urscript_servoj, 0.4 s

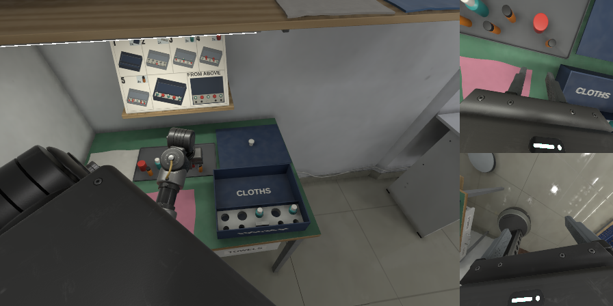R joints -35 127 17 112 -57 19 135, 437 -487 409, 0 0 -100, 0 -100 0, 110. L joints 5 5 31 104 -2 -100 15, 417 485 126, 13 13 -98, 69 -73 0, 40. Torso joints 939. Base. Head 38 50. Camera 111 47 830, 51 40 -77, 61 -79 0
servoj([-0.6171, 2.2232, 0.3041, 1.9509, -0.9924, 0.3333, 2.3532]) # right
rq_move(0) # right
servoj([0.0853, 0.0880, 0.5353, 1.8080, -0.0431, -1.7459, 0.2616]) # left
rq_move(163) # left
set_torso([0.939])
set_base([0.000, 0.000, 0.0000])
set_head([0.6621, 0.8734])

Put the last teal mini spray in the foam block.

servoj([0.1684, 0.1467, 0.7937, 1.6702, -0.0732, -1.6707, 0.0229]) # left
set_base([0.000, 0.000, 0.0002])
